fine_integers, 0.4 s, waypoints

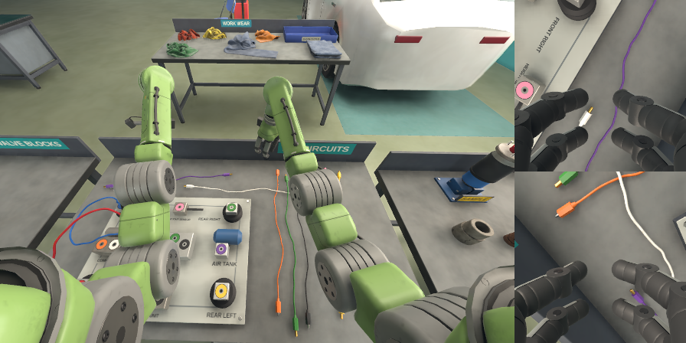R 648 -13 189, 6 11 -99, -86 51 1, 19, tips 18 -18 147, 18 18 147, -18 18 146, -18 -18 147. L 589 378 225, -16 29 -94, 87 50 1, 19, tips 18 18 147, 18 -18 147, -18 -18 147, -18 18 147. Base. Camera 111 3 720, 63 2 -78, 3 -100 0
64827,-1292,18897,-15017,26389,1023,1929,1842,-1775,14690,1842,1754,14675,-1842,1767,14649,-1842,-1796,14657,58879,37825,22533,-14221,-24646,-2466,1929,1842,1750,14693,1842,-1779,14663,-1842,-1806,14696,-1842,1807,14684,0,0,0

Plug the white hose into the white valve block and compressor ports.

65749,-8620,16708,-18718,26321,-961,1982,1842,-1750,14644,1842,1780,14684,-1842,1757,14653,-1842,-1820,14693,57905,34237,16785,-15344,-19838,-5827,1902,1842,1758,14692,1842,-1790,14659,-1842,-1847,14681,-1842,1796,14688,-15,-14,0
